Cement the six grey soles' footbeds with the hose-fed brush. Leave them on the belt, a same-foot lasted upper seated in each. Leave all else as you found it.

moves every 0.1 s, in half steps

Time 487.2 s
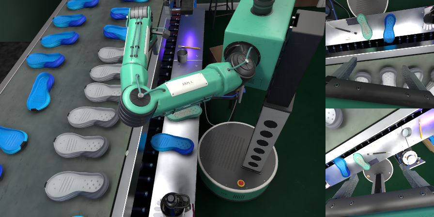C552 R491668540499600500542500591110e550632610 L463673451501600499458500409110e465631359

R502498501 L502498501
B496498501
B486491503
B472483506
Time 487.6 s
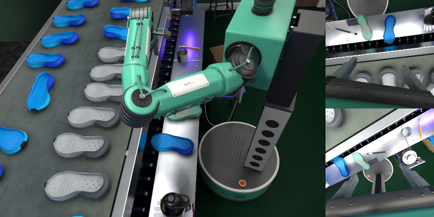C552 R491668540500600500542500591110e552632610 L464674451501600499458500409110e468631359

R516496501 B460476509
R520494503 B453471510
B451469510
L499500502 B454472510
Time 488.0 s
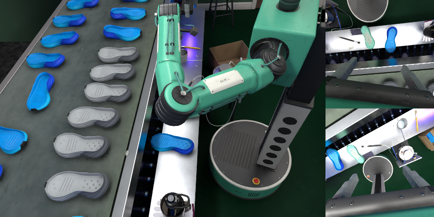C552 R517667540499600500539500592110e570631612 L492672450500600499461500408110e492630359

B463477508
B475484506
B488493503
hold
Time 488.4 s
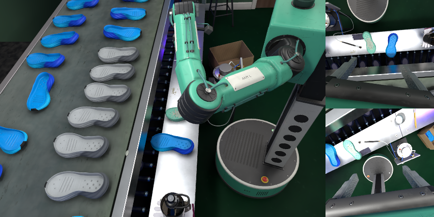C552 R525668541499600500537500593110e580632612 L502673451501600499462499407110e507631359

hold
hold
hold
L513494500
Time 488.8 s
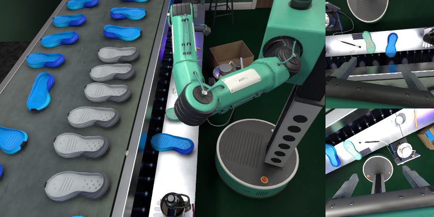C552 R524668540500600500537500593110e580632612 L501673450501600499462500407110e507631358

hold
hold
hold
hold
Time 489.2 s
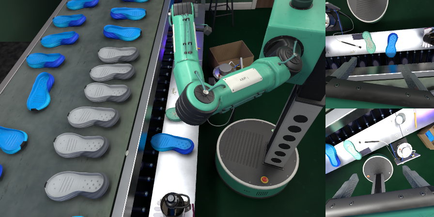C552 R524668540500600500537500593110e580632612 L501673450501600499462500407110e507631358

hold
R504500499 L504500499
R504508499e498512499 L504508499e497510503
R504522501e498526499 L502520501e497524503
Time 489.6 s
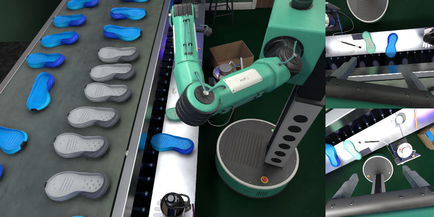C552 R524669540500600500537500593110e580632612 L501674450501600499462500407110e507631358

R502534501e498538499 L502534501e499536504
R502544501e498546499 L502544501e499544504
R502554501e497552501 L504554501e497550501
R504550501e497550501 L504548501e497548501
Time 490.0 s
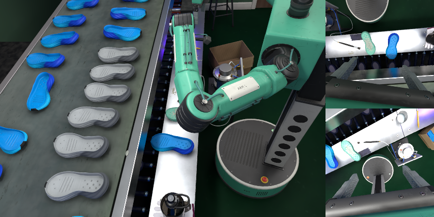C552 R524680540500600500537500593110e580641613 L501685450501600499462500407110e507640358

R502542501e498544499 L503542499e497544501
R503538499e498542499 L503538499e499542502
R503540499e498544499 L503540499e499544504
R504542501e498546499 L504540501e497544503
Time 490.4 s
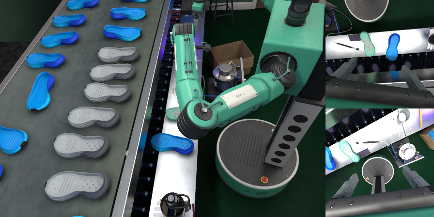C552 R524688540500600500537500593110e580650613 L501694450501600499462500407110e507649358

R502538501e498542499 L502538501e497540503
R502538501e498542499 L502538501e497540503
R503540499e498542499 L502538501e499540502
R504542499e498546499 L504542499e499544502
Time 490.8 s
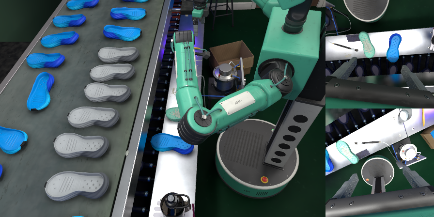C552 R524697540500600500537500593110e580659613 L501702450501600499462500407110e507658358

R504540501e498544499 L504540499e499544502
R502540501e498544499 L502540501e497544503
R502540501e498542499 L502538501e497542503
R502536501e498540499 L502536501e499540504
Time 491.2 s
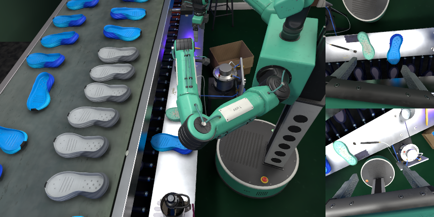C552 R524706540500600500537500593110e580668613 L501711450501600499462500407110e507667358

R502526501e499536497 L502528501e499536504
R504514499e499524497 L502514501e499524504
hold
L504498499
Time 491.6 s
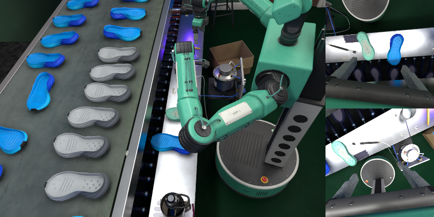C552 R524709540500600500537500593110e580673612 L501714450501600499462500407110e507672358

L504500499
hold
hold
R497522489484512492460 L485494527506510513460
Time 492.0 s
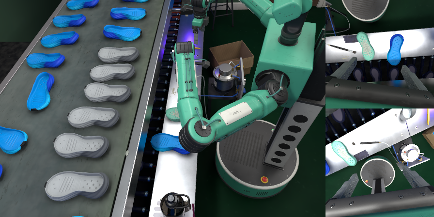C552 R524709540500600499538501593110e580673612 L501714450500600500462500408108e507672358

R496544475466526487460 L468490552513522525460
R491562470454534480460 L456486576516532533460
R490566467448538478465 L451482585519534538464
R489566463444540477500 L450480587520536541500e482492536
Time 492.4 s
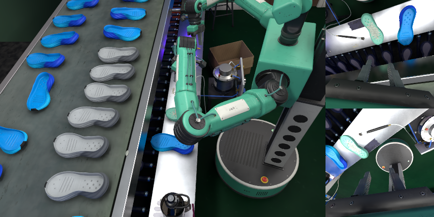C552 R522722533510593465561522576045e581686616 L491711466478596514442499418040e503670365

R488564460444542477500 L451480585520536541500e483496532
R488564460444540477500 L451478585520536541500e484502530
R485564463444540477500 L450478587520536541500e482510528
R482562465446540478500 L452476587520536541500e481516525
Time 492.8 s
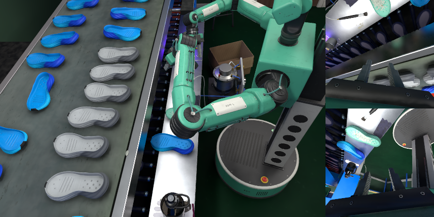C552 R518735525509569429584533543045e587705620 L480707484458584535424490436040e500670371

R480560466447540476500 L452476587522536541500e483516526
R482560466447540476500 L452476587522538541500
R481560468444542477500 L454476586520538541500
R479558470444542477500 L462478582520536541500
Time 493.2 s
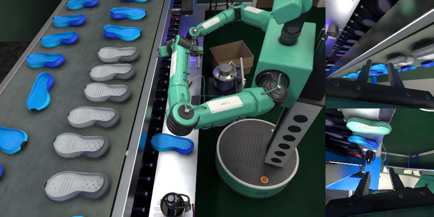C552 R515746519496541409596528509045e595724620 L471703500451567556415477453040e496674376

R478560472446542478500 L472484577520536542500
R478558472446540478500e542606468 L489494566514536545500
R481558475446540478500 L509506554509534549500
R499554478448538474500 L535522541505532554500
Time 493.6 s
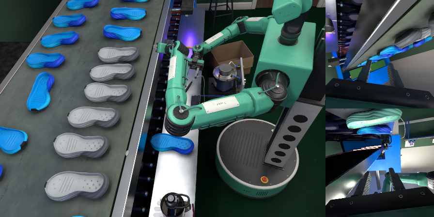C552 R509760513469502405595504469045e605746614 L469703516450542576418449474040e493681380

R520552485451534471500 L553536530502530558500
R547546491454528468500 L566542524499530559500
R574542493455522464500 L573544522499530561500e493562508
R599536500456518460500e627540475 L575544521499530561500e495560509
